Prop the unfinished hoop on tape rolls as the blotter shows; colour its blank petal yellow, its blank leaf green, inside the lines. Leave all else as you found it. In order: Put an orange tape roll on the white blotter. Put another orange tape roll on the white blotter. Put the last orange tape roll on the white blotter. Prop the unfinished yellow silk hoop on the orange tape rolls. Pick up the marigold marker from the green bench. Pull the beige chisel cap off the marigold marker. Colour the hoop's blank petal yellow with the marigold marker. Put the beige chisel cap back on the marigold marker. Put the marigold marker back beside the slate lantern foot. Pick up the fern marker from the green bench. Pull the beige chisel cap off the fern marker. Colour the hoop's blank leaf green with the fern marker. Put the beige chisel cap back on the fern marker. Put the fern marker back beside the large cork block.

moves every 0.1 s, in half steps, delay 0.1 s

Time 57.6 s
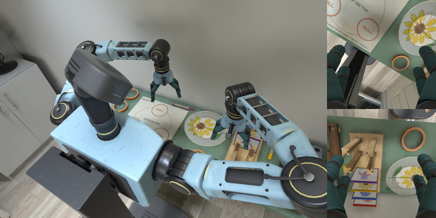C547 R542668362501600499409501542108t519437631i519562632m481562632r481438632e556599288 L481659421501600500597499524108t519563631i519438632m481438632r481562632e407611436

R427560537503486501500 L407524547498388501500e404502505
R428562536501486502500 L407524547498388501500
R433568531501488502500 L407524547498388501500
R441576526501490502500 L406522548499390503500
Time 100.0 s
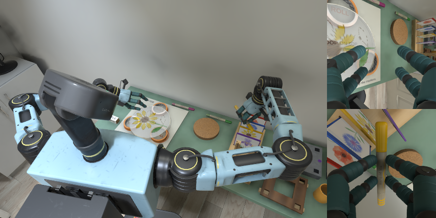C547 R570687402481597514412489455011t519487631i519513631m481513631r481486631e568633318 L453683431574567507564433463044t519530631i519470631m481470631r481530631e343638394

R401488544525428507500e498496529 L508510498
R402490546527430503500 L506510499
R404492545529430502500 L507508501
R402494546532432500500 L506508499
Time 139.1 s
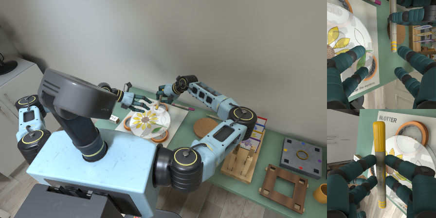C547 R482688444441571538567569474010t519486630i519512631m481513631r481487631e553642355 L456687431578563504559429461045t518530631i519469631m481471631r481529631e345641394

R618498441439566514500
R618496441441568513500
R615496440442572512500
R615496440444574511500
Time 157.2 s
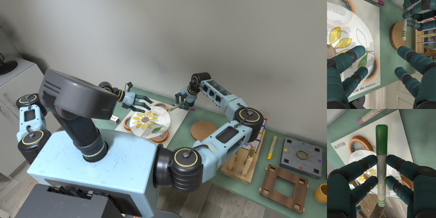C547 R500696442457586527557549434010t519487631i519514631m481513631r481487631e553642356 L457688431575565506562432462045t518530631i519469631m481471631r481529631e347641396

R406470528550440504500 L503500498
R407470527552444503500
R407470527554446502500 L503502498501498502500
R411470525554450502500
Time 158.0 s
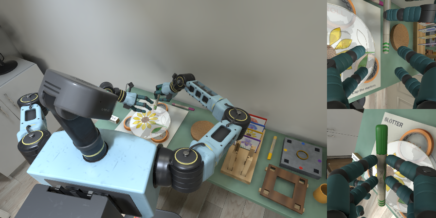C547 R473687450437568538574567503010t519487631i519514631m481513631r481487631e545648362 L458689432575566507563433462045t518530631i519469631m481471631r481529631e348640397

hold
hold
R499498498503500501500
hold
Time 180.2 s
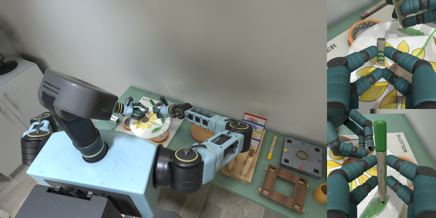C547 R469709445436550559564491577009t518488630i519513630m481513631r481489631e548657355 L449718449583552519522500402005t518510630i519488630m481497627r481506628e350664390

R493498508
hold
hold
hold
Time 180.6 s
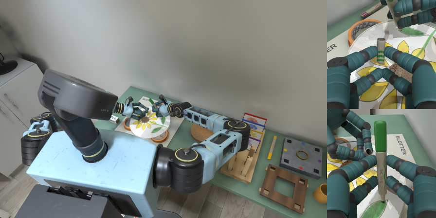C547 R468709447436550559564491577009t518488630i519513630m481513631r481489631e547657356 L449718449583552519522500402005t518510630i519488630m481497627r481506628e350664390

R499500498
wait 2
R502500503496504505500
R505498509490508510500
R508498514485510513500
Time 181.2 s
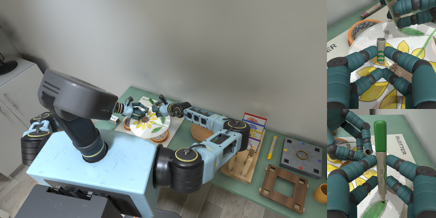C547 R469709447436549559565494576009t518488630i519513630m481513631r481489631e547657356 L449718449583552519522500402005t518510630i519488630m481497627r481506628e350664390

R508498514485512513500
R504500507490508510500
R498500497
R493500488
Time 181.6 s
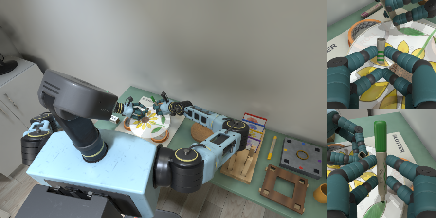C547 R470709449436550559569503572009t518488630i519513630m481513631r481489631e546658357 L449718449583552519522500402005t518510630i519488630m481497627r481506628e350664390

R490500483
R488500479e505486502
R488500479
R490500478
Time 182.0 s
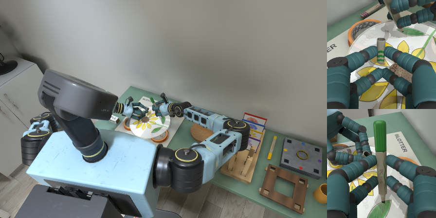C547 R468709447436550559569503572009t518488630i519513630m481513631r481489631e547656357 L449718449583552519522500402005t518510630i519488630m481497627r481506628e350664390

R490500478
R493500476
R495500475
R498500476
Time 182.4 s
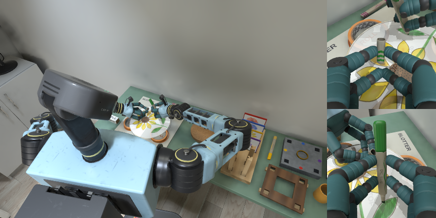C547 R467709443436549559569503572009t518487630i519513630m481514631r481489631e549656355 L449718449583552519522500402005t518510630i519488630m481497627r481506628e350664390

R500500475
R502500476
R502500476
R505500476
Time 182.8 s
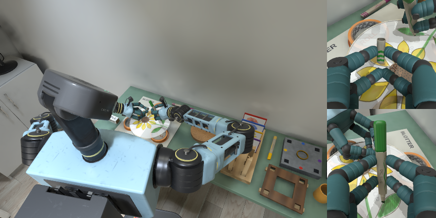C547 R468708440436550559569503572009t518488630i519513630m481513631r481489631e550657353 L449718449583552519522500402005t518510630i519488630m481497627r481506628e350664390

R505500476
R505500476
R508500477
R506500478
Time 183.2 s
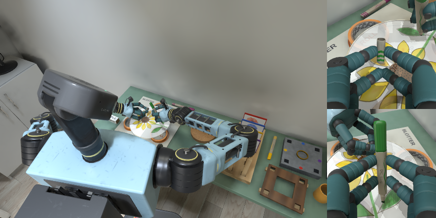C547 R469708436436549559569503572009t518488630i519513630m481513631r481489631e552657350 L449718449583552519522500402005t518510630i519488630m481497627r481506628e350664390

R505500481 Lt501478488i499536474
R505500484 Li499536474
R502500487 Li499536474
Li499536474
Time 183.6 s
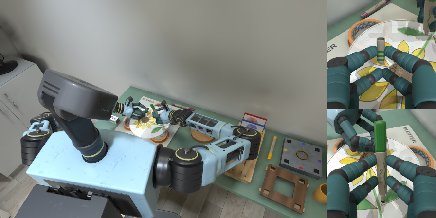C547 R470708434436549559569503572009t518488630i519513630m481513631r481489631e554657347 L449718449583552519522500402005t519510630i519488630m481497627r481506628e350664390

Li499536474
R501500502 Li499536474
R503500505 Li499536474
R503500510 Li499536474
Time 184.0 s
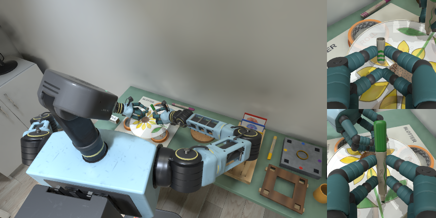C547 R470709434436549559569504572009t518488630i519513630m481513631r481489631e554657347 L449718449583552519522500402005t519510630i519488630m481497627r481506628e350664390

R505500513 Li499536474
R507500517e496484518 Li499536474
R507500517e496482521 Li499536474
R508500518e496480521 Li499536474
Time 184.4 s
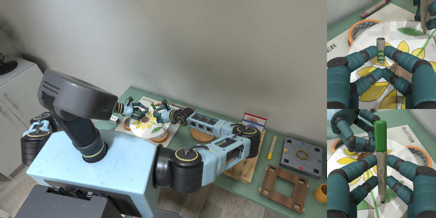C547 R471709436436550559569504572009t518488630i519513630m481513631r481488631e553655349 L449718449583552519522500402005t519510630i519488630m481497627r481506628e350664390

R507500517e495482519 Li499536474
R508500518e494486517 Li499536474
R506500519e493488516 Li499536474
R506500519
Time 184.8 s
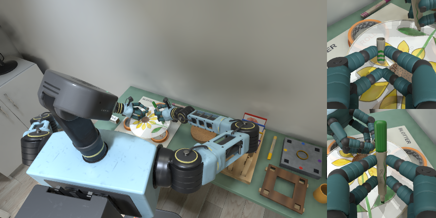C547 R472709439436550558569504572009t518488630i519513630m481513630r481488631e553652352 L449718449583552519522500402005t519510630i519488630m481497627r481506628e350664390

R504500519
R501500518
R499500519
R496500518
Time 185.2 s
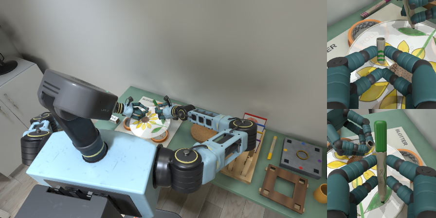C547 R473709442436550558569504572009t518488630i519513630m481513630r481488631e551653354 L449718449583552519522500402005t519510630i519488630m481497627r481506628e350664390

R495500519
R495500519
R494500517
R492498518
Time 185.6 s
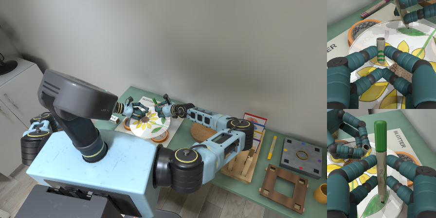C547 R472709446436550558569504572009t518488630i519513630m481513630r481489631e549654355 L449718449583552519522500402005t519510630i519488630m481497627r481506628e350664390

R489500518
R490500515
R491500512
R492498511
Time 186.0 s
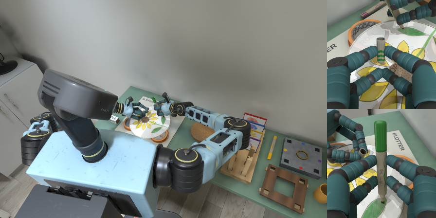C547 R471709448436550558569504572009t518488630i519513630m481513630r481489631e547655357 L449718449583552519522500402005t519510630i519488630m481497627r481506628e350664390

R493498508
hold
hold
hold
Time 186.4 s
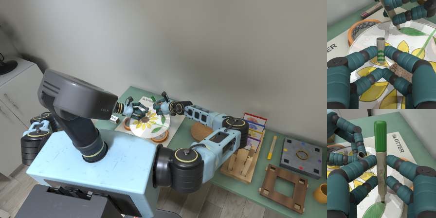C547 R470709450436550559569504572009t518488630i519513630m481513631r481489631e546656358 L449718449583552519522500402005t519510630i519488630m481497627r481506628e350664390

hold
R503480498495504503500 L501482493494496501500
R507460496490508506500 L498462485485492502500
R516444496476514511500 L497444474470482501500
R522442490464520518500e519448501 L496438461457474501500
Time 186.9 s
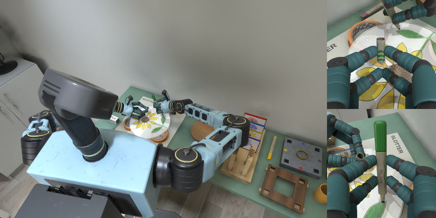C547 R471704450437551558571509570009t518488630i519513630m481513631r481489631e548651358 L449714447582554518526494404005t519510630i519488630m481497627r481506628e348660390

R523444492455524523500 L500440452448468502500
R521450493452528525500 L506444446444466502500
R514456497451528523500 L517450445442466503500
R508460498451528523500 L525454442441466501500
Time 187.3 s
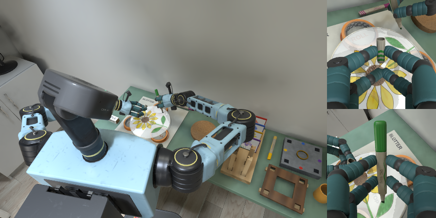C547 R475696449438557553577534553009t518488630i519513630m481513631r481489631e550644358 L450705440579560516542468415005t519510630i519488630m481497627r481506628e344649392

R501464497451528523500 L533458440442466503500
R493466499452528525500 L539462439442466503500
R485468502452528525500 L547468437444466502500
R480474505452526525500 L551474439445468501500
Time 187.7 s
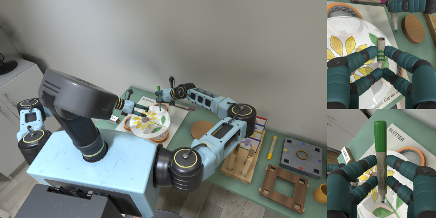C547 R474691449438563547578556529009t518488630i519513630m481513631r481489631e549640360 L456699430575565511556445439005t519510630i519488630m481497627r481506628e346644395

R478478506457524522500 L543480450457474501500e531484522
R478484506464520518500 L532484464469482501500
R485488502476514511500 L518490479482490501500
hold
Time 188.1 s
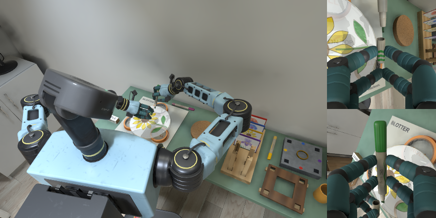C547 R471688450436566540574568506009t518488630i519513630m481513631r481489631e546638364 L462696424574567507563434458005t519510630i519488630m481497627r481506628e350642398

hold
hold
hold
L500502500498500497500
L502504503499502494500
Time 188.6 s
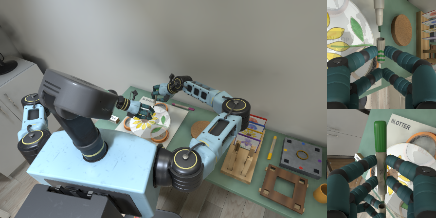C547 R471688450436566540573568504009t518488630i519513630m481513631r481489631e546638364 L462696424574567506563433460005t519510630i519488630m481497627r481506628e350642398

L501502506
R499498498 L502498508
L502494512499500498500
L504492516
